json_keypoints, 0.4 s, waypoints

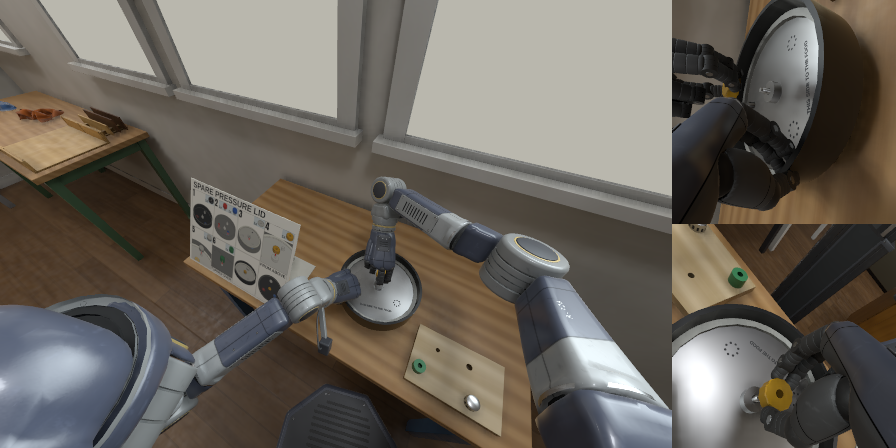R 454 -35 989, 0 0 -100, -100 -8 0, 24, tips 17 26 124, 23 65 125, 6 64 125, -10 43 56, -22 41 51. L 392 67 943, 36 21 -91, -50 87 0, 0, tips 15 -40 124, 23 -54 125, 6 -53 125, -10 -43 56, -22 -42 51. Base. Camera 110 19 1557, 65 15 -74, 23 -97 0
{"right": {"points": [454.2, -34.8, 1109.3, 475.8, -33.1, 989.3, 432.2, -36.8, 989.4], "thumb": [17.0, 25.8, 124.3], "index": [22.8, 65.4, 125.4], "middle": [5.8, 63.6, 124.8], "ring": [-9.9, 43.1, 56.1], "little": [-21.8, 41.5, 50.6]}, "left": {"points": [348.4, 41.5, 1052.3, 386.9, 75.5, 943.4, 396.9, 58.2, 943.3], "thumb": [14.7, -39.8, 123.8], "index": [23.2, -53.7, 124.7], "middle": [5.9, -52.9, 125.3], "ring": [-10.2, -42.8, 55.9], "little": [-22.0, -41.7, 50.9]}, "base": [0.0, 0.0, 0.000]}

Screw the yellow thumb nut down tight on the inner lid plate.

{"right": {"points": [449.1, -34.9, 1094.0, 463.2, -33.9, 974.0, 434.7, -36.3, 974.0], "thumb": [15.8, 45.8, 118.3], "index": [21.5, 54.3, 122.3], "middle": [5.8, 55.4, 121.7], "ring": [-10.0, 43.3, 56.0], "little": [-21.4, 41.5, 50.6]}, "left": {"points": [348.6, 41.0, 1052.7, 387.0, 75.1, 943.8, 397.0, 57.8, 943.8], "thumb": [15.2, -58.7, 115.9], "index": [21.6, -46.6, 121.6], "middle": [5.4, -44.3, 120.2], "ring": [-10.6, -42.3, 55.7], "little": [-21.3, -40.9, 51.2]}, "base": [0.1, 0.0, 0.000]}
